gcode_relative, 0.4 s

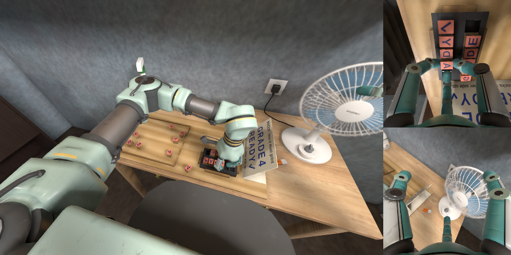R 448 -315 388, 84 36 -41, 33 -93 -15, 142, tips 0 -82 147, 71 41 147, -71 41 147. L 395 -26 53, 0 1 -100, 88 48 1, 22, tips 0 20 147, 18 -11 147, -14 -8 145. Base. Head 16 47. Camera 102 20 547, 66 19 -73, 28 -96 0

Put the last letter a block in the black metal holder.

T2 G91 G1 X0.6 Y0.2 Z-2.3 A0.0 B0.0 C0.0 S7.1
